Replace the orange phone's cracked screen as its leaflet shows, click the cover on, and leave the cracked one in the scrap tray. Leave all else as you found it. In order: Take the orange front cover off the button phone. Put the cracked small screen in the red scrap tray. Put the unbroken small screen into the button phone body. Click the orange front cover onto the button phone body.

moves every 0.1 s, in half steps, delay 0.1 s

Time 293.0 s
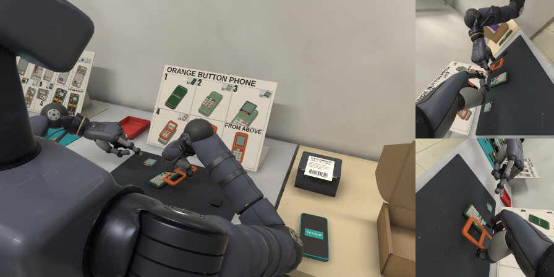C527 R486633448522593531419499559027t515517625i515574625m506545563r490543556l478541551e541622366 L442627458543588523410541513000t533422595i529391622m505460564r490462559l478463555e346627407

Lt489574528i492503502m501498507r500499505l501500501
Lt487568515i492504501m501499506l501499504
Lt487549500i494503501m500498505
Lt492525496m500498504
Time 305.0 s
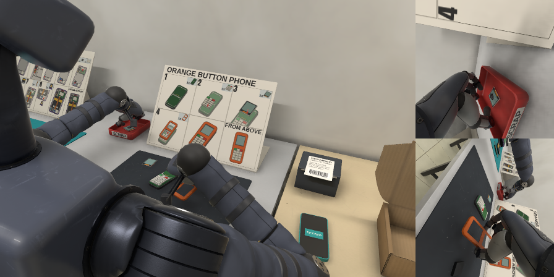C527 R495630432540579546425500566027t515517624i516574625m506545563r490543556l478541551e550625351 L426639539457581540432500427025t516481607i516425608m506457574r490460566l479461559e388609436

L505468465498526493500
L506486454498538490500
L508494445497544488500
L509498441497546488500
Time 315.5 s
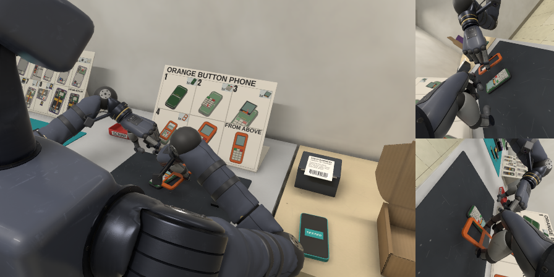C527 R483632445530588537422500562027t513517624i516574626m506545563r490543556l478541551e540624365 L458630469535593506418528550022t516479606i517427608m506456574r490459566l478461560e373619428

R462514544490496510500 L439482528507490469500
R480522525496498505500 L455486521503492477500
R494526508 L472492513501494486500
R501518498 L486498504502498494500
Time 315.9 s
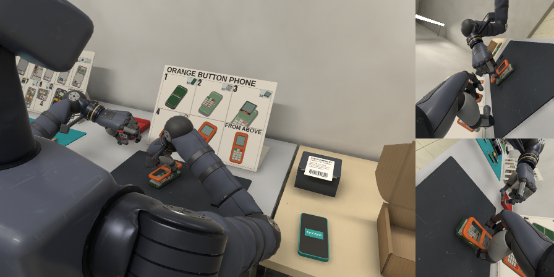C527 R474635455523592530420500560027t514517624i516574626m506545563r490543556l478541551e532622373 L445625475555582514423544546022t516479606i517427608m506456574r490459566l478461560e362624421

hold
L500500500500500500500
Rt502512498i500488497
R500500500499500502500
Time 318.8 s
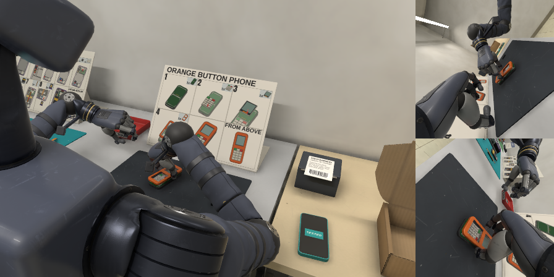C527 R474638455521593530421498562027t515516624i514573625m506545563r490543556l478541551e531624372 L443625476557580515424546545022t516479606i517427608m506456574r490459566l478461560e361624420

R500502497498494496500t502520497i503482497
R500504497498496496500i503481496
R498506499t501520496
R500506500i502480495
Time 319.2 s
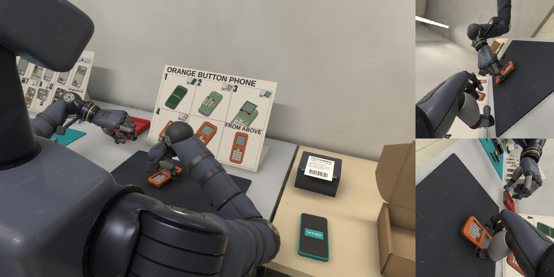C527 R474639454522593530420501560027t515517624i515574626m506545563r490543556l478541551e532624372 L443625476557580515424546545022t516479606i517427608m506456574r490459566l478461560e361624420

R500506500
R501506498
R501506498
R500508500
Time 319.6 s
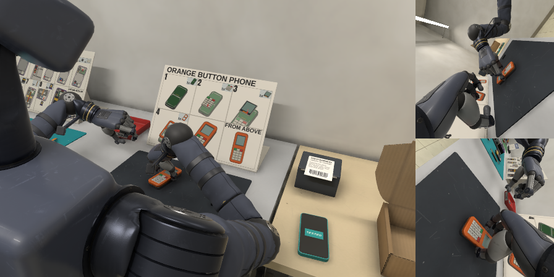C527 R474640454523593530420501559027t515517624i515574625m506545563r490543556l478541551e532624372 L443625476557580515424546545022t516479606i517427608m506456574r490459566l478461560e361624420

R502508501
hold
hold
R501502498
R501498498
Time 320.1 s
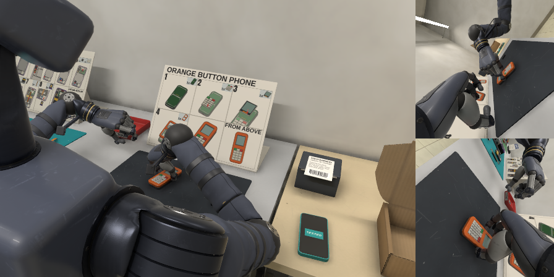C527 R474640454522593530420500559027t514517624i515573625m506545563r490543556l478541551e532624372 L443625476557580515424546545022t516479606i517427608m506456574r490459566l478461560e361624420

R502494501
R500490500
hold
R500496500500498500500
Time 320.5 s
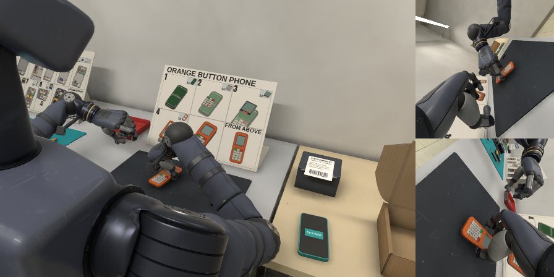C527 R474639454523593529420501559027t515517624i515573625m506545563r490543556l478541551e532624372 L443625476557580515424546545022t516479606i517427608m506456574r490459566l478461560e361624420

hold
hold
R500504500
R500508500
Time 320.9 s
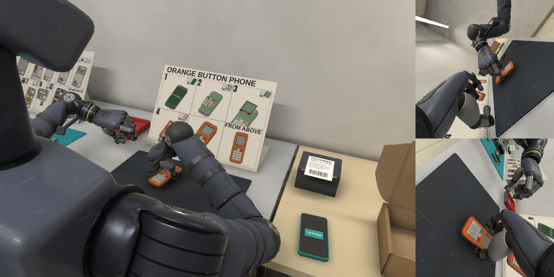C527 R474639455522593530419501559027t515517624i515573625m506545563r490543556l478541551e532623373 L443625476557580515424546545022t516479606i517427608m506456574r490459566l478461560e361624420

hold
hold
Rt503520496
hold
Rt502515497i501486497
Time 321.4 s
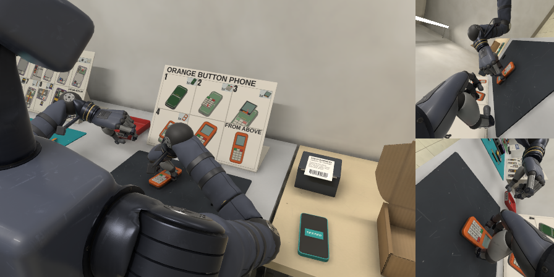C527 R474640455522593530419501559027t515517624i515573625m506545563r490543556l478541551e532624372 L443625476557580515424546545022t516479606i517427608m506456574r490459566l478461560e361624420

Rt500505499i501495499
Rt499499500i500501500
Rt499498500i500502500
Rt499497500i500503500
Rt499496500i500504500
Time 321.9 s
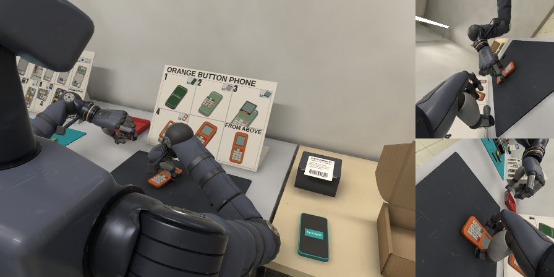C527 R474640455522593530419501559030t515515624i515576625m506545563r490543556l478541551e532624372 L443625476557580515424546545022t516479606i517427608m506456574r490459566l478461560e361624420

Rt500494500i500508500m500499505r500498503l500500503
Rt500496500i500506500m500498507r500499503l500499503
Rt500498500m500499509r500498506l501498506
Rm500500506l500499504
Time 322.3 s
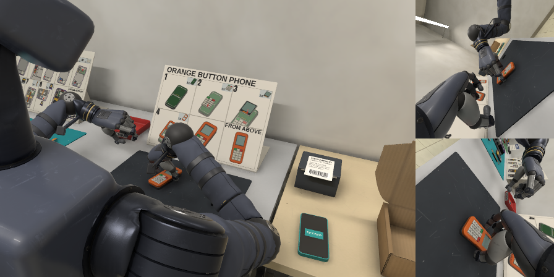C527 R474640455522593530419501559038t515510624i515583625m506543568r490542559l478541553e532624372 L443625476557580515424546545022t516479606i517427608m506456574r490459566l478461560e361624420

R500498500m500501504l500500503
R501486498m500500502r500500502l500500502
R500470497r500500502
R501462493504502498500m500500501r500500502
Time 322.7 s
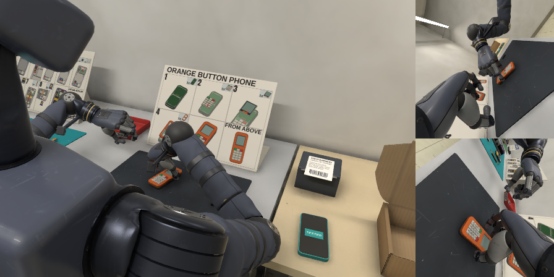C527 R474638454522593529419501559038t515510624i515583625m506543573r490541563l478540558e532623373 L443625476557580515424546545022t516479606i517427608m506456574r490459566l478461560e361624420

R503460484508504493500r500500502l500500501
R508456468514508488500
R509452456520510485500
R510454452520510485500
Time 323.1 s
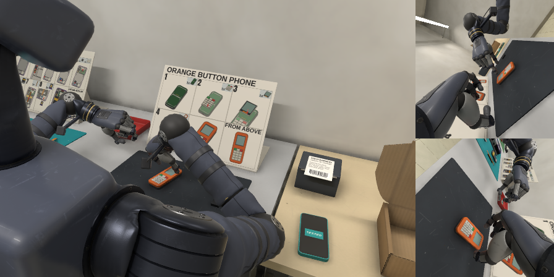C527 R476628450529588536422501562039t515510624i515583625m506544574r490541565l478540559e534621373 L443625476557580515424546545022t516479606i517427608m506456574r490459566l478461560e361624420

R509458456520508485500r500499501l501499501
R506468467514506488500
R505478478509506492500
R503490490
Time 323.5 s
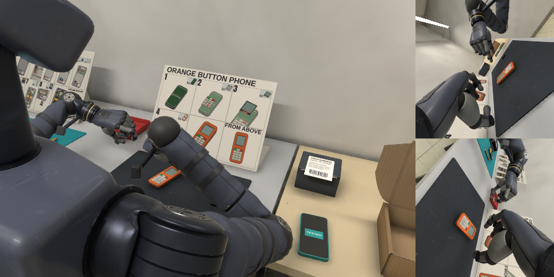C527 R478620441540580545425499567039t515510624i515583625m506544574r490540566l479539560e537620371 L443625476557580515424546545022t516479606i517427608m506456574r490459566l478461560e361624420

hold
R500500500
hold
hold
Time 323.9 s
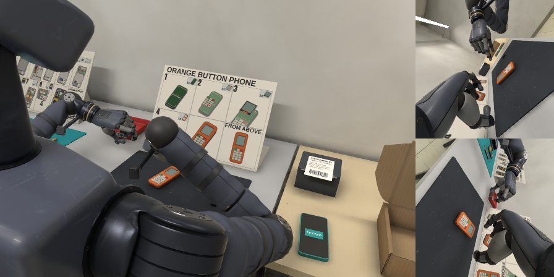C527 R478619441541579546426499567039t515510624i515583625m506544574r490540566l479539560e537620372 L443625476557580515424546545022t516479606i517427608m506456574r490459566l478461560e361624420

hold
hold
hold
hold
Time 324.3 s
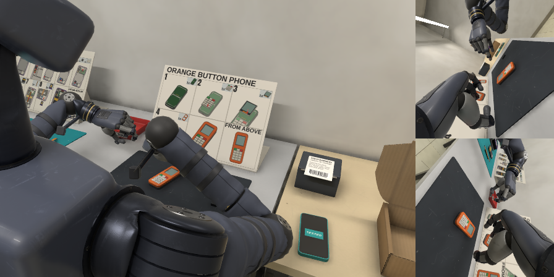C527 R478619441541579546426499567039t515510624i515583625m506544574r490540566l479539560e537620372 L443625476557580515424546545022t516479606i517427608m506456574r490459566l478461560e361624420

done
